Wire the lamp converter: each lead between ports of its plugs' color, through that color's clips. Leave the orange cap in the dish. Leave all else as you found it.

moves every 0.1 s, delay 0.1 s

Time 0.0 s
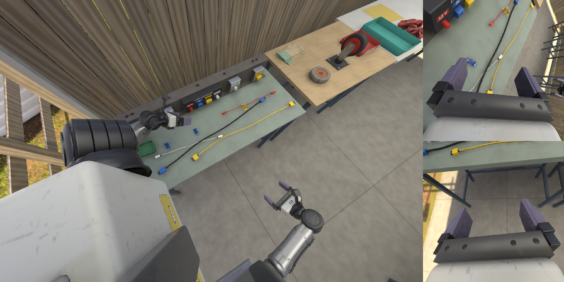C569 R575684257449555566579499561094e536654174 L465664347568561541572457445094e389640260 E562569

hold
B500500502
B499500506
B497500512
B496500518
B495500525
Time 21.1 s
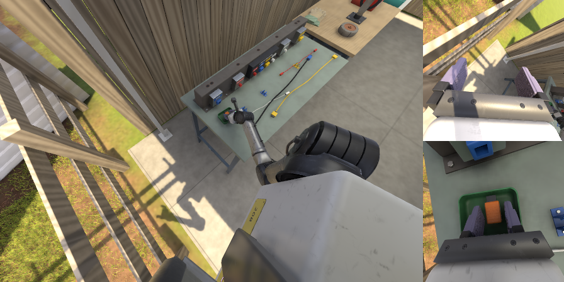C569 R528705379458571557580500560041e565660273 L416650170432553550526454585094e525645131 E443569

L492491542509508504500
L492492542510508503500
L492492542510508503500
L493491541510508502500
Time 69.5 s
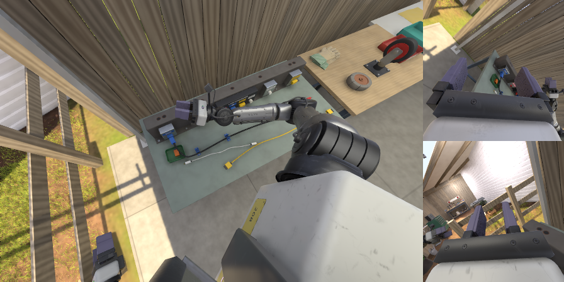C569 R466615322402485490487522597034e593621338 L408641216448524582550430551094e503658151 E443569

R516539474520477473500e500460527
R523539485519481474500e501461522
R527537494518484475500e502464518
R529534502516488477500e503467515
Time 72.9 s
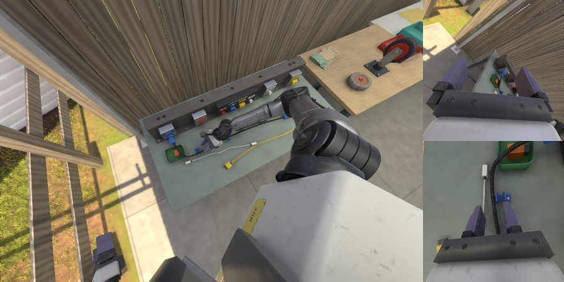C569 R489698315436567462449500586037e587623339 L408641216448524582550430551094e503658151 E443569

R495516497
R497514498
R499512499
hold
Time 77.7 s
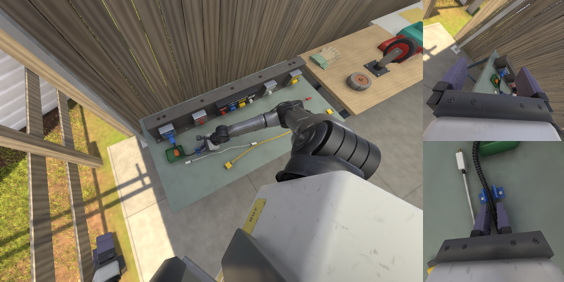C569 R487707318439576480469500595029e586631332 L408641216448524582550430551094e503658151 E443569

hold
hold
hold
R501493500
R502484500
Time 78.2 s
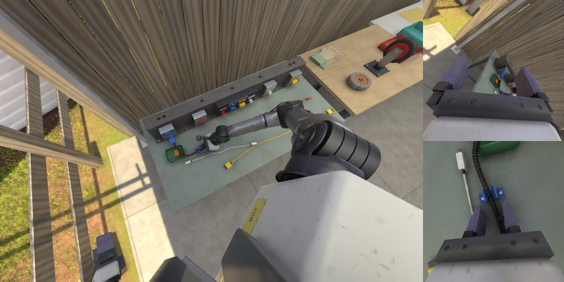C569 R487707318439577480469500595034e586631332 L408641216448524582550430551094e503658151 E443569

R504476501
R504471502
R503469502
R502472501
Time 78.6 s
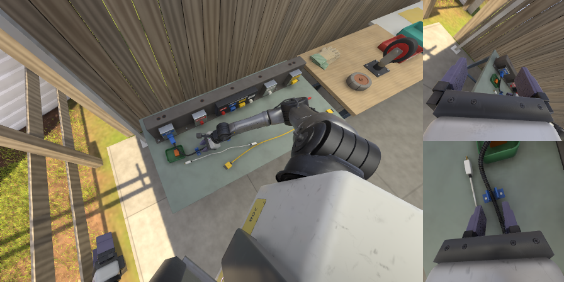C569 R488695318439577480469500595034e591626335 L408641216448524582550430551094e503658151 E443569

R502483500
hold
hold
hold
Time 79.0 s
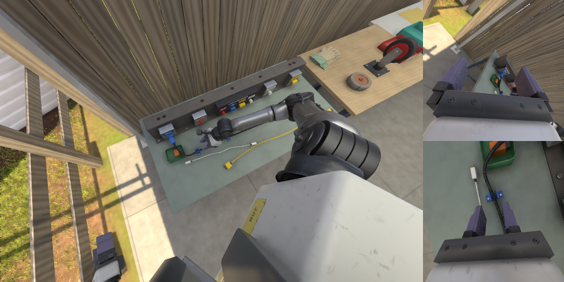C569 R489690318439577480469500595034e592623336 L408641216448524582550430551094e503658151 E443569

hold
B500500501
B497496510
B493488527
B488479546
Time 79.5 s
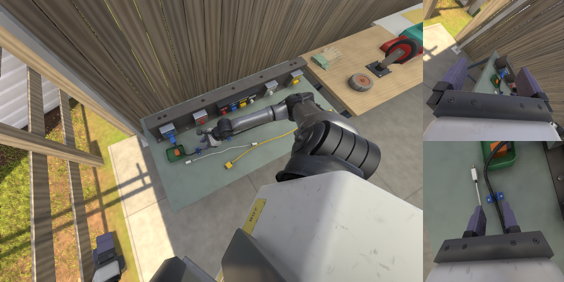C569 R489691318439576480469500595034e593623334 L408640216448524582550430552094e501658151 E443569

B484474559
B481473563
B482476558
B485482545
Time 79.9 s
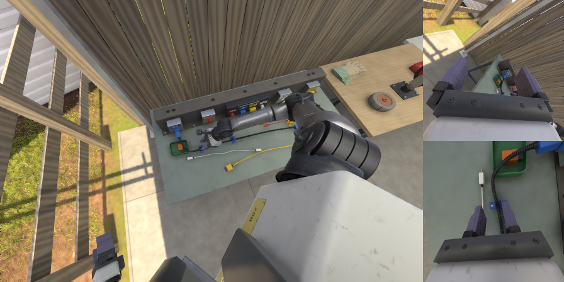C569 R489691318439577480469500595034e592623336 L408641216448524582550430551094e503658151 E443569

B491490527
hold
hold
hold
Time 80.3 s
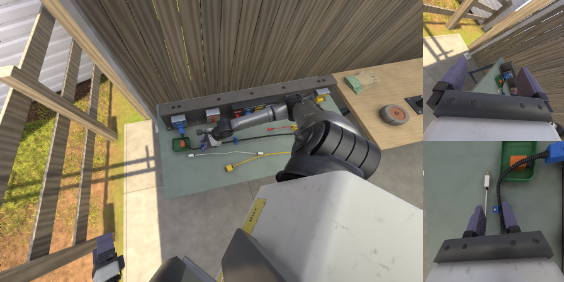C569 R489690318439576480469500595034e592623336 L408641216448524582550430551094e503658151 E443569

hold
hold
hold
R515497505500501500500
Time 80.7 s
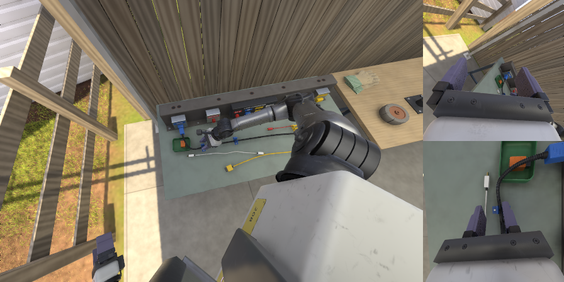C569 R489690318439576480469500595034e592623336 L408641216448524582550430551094e503658151 E443569

R532495510500502501500
R546495515500503501500
R550496516499503502504
R551498516499503502500
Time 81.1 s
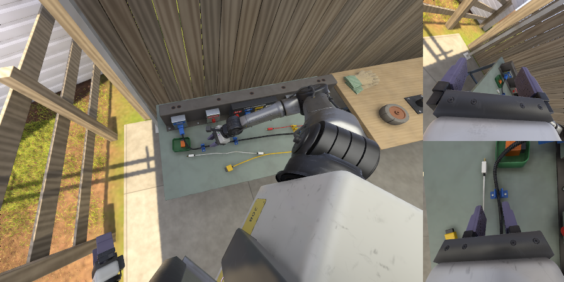C569 R505689323437575482472500596034e603610339 L408641216448524582550430551094e503658151 E443569

R551499516499503502500
R551500516500503501500
R552500517500503501500
R553501517499503501500
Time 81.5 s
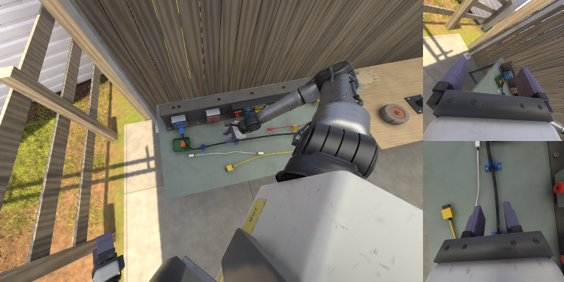C569 R529688331434574484477500597038e609591344 L408641216448524582550430551094e503658151 E443569

R553500517500503502500
R552500517500503502500
R552501515499503501500
R551500516499503501500
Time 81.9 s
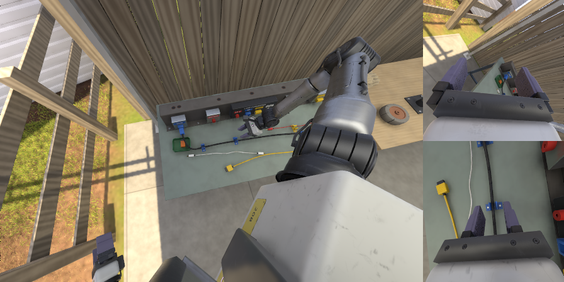C569 R548688337432572487481500598038e608578348 L408641216448524582550430551094e503658151 E443569

R552500517500503502500
R553501517500504502500
R553501517500504502500
R552501516500503501500
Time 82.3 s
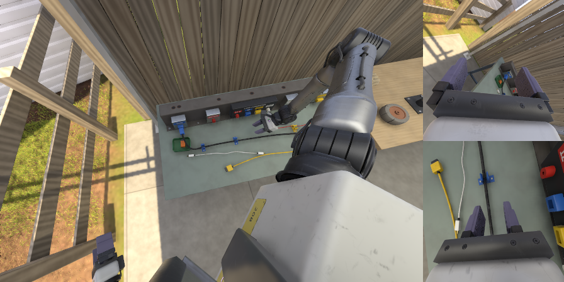C569 R570688344430570490486500599038e608574348 L408641216448524582550430551094e503658151 E443569

R552503516500503501500
R550507516500503501500
R547511515500503502500
R536513511500502501500
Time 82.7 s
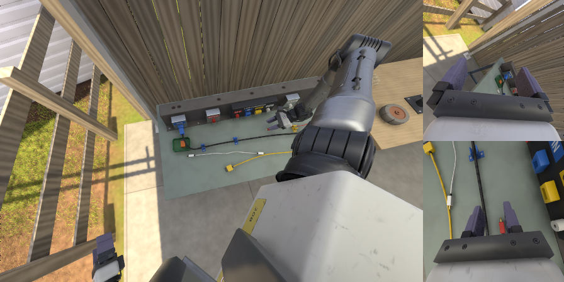C569 R593691351428569493490500600038e611579346 L408641216448524582550430551094e503658151 E443569

R525514507500502500500
R513513504
R505511502
R501506501
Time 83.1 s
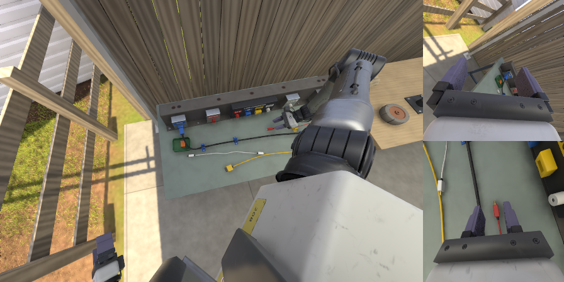C569 R599696352428569494491500600038e614585342 L408641216448524582550430551094e503658151 E443569

hold
hold
R497507501500498500500
R494515500500497500500
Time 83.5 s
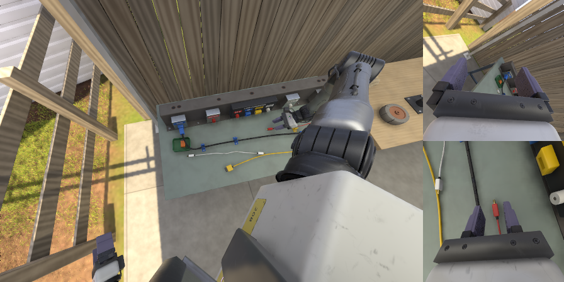C569 R598697353428569493491500600038e614587342 L408641216448524582550430551094e503658151 E443569

R492519500500497501500
R493519500500497500500
R495516500
R496512499
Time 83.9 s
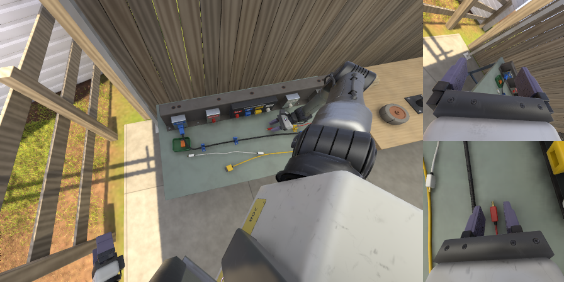C569 R595704353428568490487500599038e614595339 L408641216448524582550430551094e503658151 E443569

R498507499
hold
hold
R500500501500500500462
R500500500
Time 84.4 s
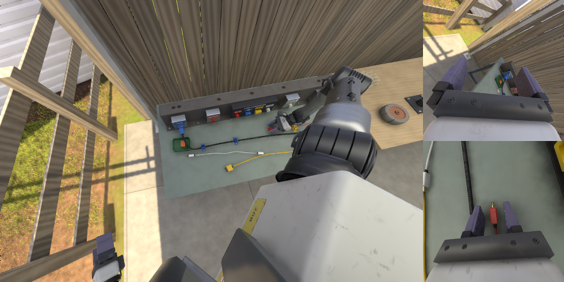C569 R595706352428569490487500599038e614596338 L408641216448524582550430551094e503658151 E443569

hold
hold
hold
hold
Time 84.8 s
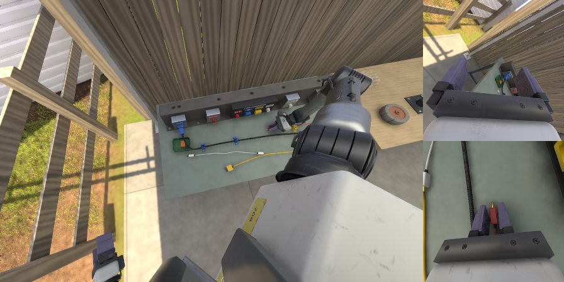C569 R595706352428569490487500599014e614596338 L408641216448524582550430551094e503658151 E443569

hold
hold
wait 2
R500491501
R499480502500501500500
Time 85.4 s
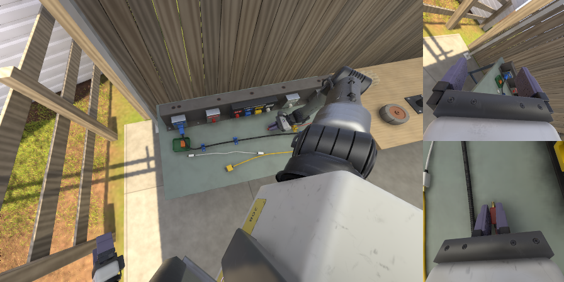C569 R595704352428569490487500599013e614595339 L408641216448524582550430551094e503658151 E443569

R498468506500503500500
R494462510500505501500
R489457516500507501500
R483456521500510502500
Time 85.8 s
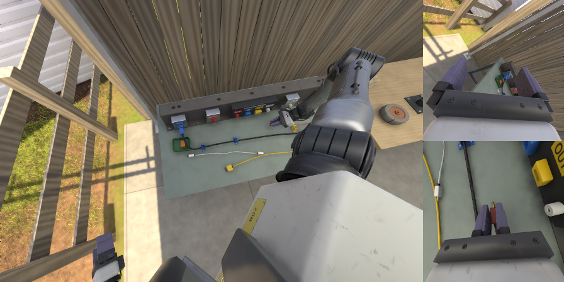C569 R593690356427568495494500600013e611580345 L408641216448524582550430551094e503658151 E443569

R476460525500513503500
R470468525500516505500
R465480522500517506500
R462488518501518507500
